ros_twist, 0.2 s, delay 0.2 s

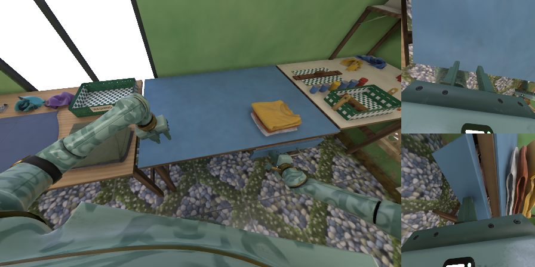R 512 -314 723, 83 12 -54, 54 7 84, 0. L 425 217 888, 15 -16 -98, 39 -90 21, 40. Base. Head 9 54. Camera 135 11 1371, 58 9 -81, 15 -99 0

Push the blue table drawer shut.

right_twist: {linear: {x: 0.017, y: 0.006, z: 0.000}, angular: {x: 0.00, y: 0.00, z: 0.00}}
right_gripper: {position: 0.000}
left_twist: {linear: {x: 0.000, y: 0.000, z: 0.000}, angular: {x: 0.00, y: 0.00, z: 0.00}}
left_gripper: {position: 0.040}
cmd_vel: {linear: {x: 0.000, y: 0.000}, angular: {z: 0.00}}
head: {pan: 0.00, tilt: 0.00}
